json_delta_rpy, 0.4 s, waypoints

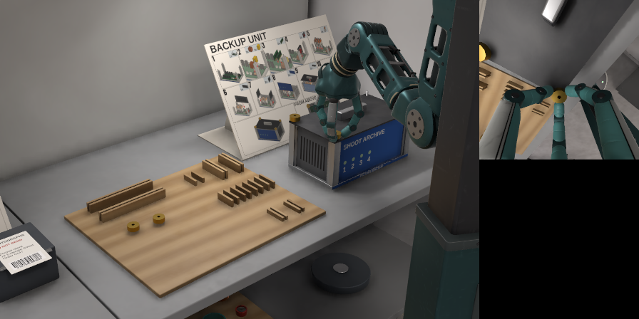R 423 82 145, 0 0 -100, -86 -50 1, 23, tips 0 -20 151, 18 10 151, -17 10 151. Base. Camera -926 557 816, 87 -17 -46, -19 -98 -1

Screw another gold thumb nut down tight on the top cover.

{"arm": {"position": {"x": 0.8, "y": 0.0, "z": -1.5}, "rotation": {"roll": 0.2, "pitch": 0.1, "yaw": 51.0}, "grip": 0.09, "thumb": {"thumb_x": 0.0, "thumb_y": 5.8, "thumb_z": -1.9}, "index": {"index_x": -8.7, "index_y": -4.8, "index_z": -4.0}, "middle": {"middle_x": 8.4, "middle_y": -4.7, "middle_z": -3.9}}}
